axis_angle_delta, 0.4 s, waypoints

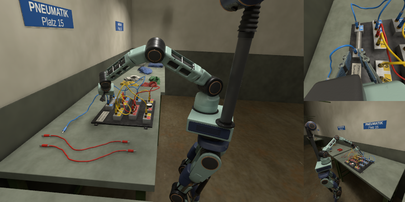R 704 25 989, 41 -57 -71, -83 -56 -3, 28. Base. Camera -15 942 1445, 35 -86 -38, -92 -39 4

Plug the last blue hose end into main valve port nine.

position: -1.1 4.0 10.5; rotation: 0.99 0.00 -0.16 18.3
base: 0.0 0.0 0.0
